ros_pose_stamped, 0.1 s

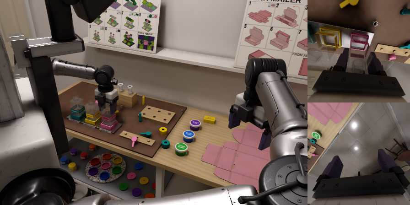R 560 -187 327, 0 0 -100, 0 -100 0, 94. L 379 440 118, 0 0 -100, 56 -83 0, 50. Base. Camera 70 -513 728, 44 74 -51, 87 -50 1
right_pose: {position: {x: 0.5603, y: -0.1873, z: 0.3265}, orientation: {x: 1.000, y: 0.000, z: 0.000, w: 0.000}}
right_gripper: {position: 0.0940}
left_pose: {position: {x: 0.3787, y: 0.4398, z: 0.1176}, orientation: {x: -0.957, y: -0.292, z: 0.000, w: 0.001}}
left_gripper: {position: 0.0498}
base: {forward: 0.0000, left: 0.0000, turn_left: 0.000}

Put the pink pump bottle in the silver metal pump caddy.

right_pose: {position: {x: 0.5604, y: -0.1872, z: 0.3266}, orientation: {x: 1.000, y: 0.000, z: 0.000, w: 0.000}}
left_pose: {position: {x: 0.3787, y: 0.4399, z: 0.1056}, orientation: {x: -0.957, y: -0.292, z: -0.001, w: 0.001}}
left_gripper: {position: 0.0459}
base: {forward: 0.0000, left: 0.0001, turn_left: 0.000}
